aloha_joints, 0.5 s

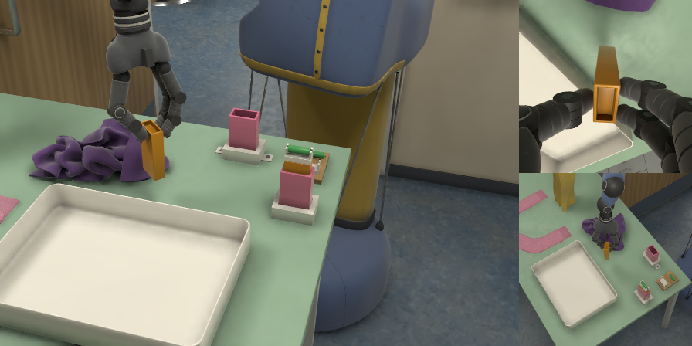R joints 127 29 -116 112 -59 22 23, 726 -34 168, 11 19 -98, -89 46 -1, 19, tips 0 -21 176, 15 20 178, -15 20 178. Torso joints 537. Camera 1507 603 803, -71 -38 -60, -48 88 2
[2.212, 0.504, -2.023, 1.958, -1.030, 0.378, 0.394, 0.12, 0.000, -0.021, 0.176, 0.015, 0.020, 0.178, -0.015, 0.020, 0.178, 0.537]

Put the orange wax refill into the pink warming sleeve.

[2.326, 0.500, -1.957, 2.027, -1.043, 0.561, 0.181, 0.03, 0.000, -0.007, 0.171, 0.015, 0.008, 0.174, -0.015, 0.010, 0.174, 0.537]
